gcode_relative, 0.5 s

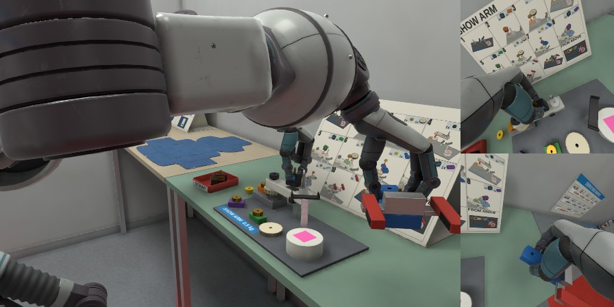R 774 -406 196, 0 0 -100, 91 -41 0, 29, tips 22 33 153, 29 83 154, 6 83 154. L 741 -62 127, -13 -16 -98, -94 -29 17, 5, tips 22 -41 153, 24 -76 155, 9 -56 79. Base. Camera 332 -915 458, 25 93 -28, 96 -26 -2

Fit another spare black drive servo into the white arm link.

T1 G91 G1 X0.0 Y0.0 Z0.0 A0.0 B0.0 C0.0 S14.6
T2 G91 G1 X0.5 Y2.3 Z-7.8 A-0.5 B-0.1 C-1.7 S0.0
T2 M100 (thumb) 0.4 -3.6 -2.1
T2 M100 (index) 1.3 3.8 -1.7
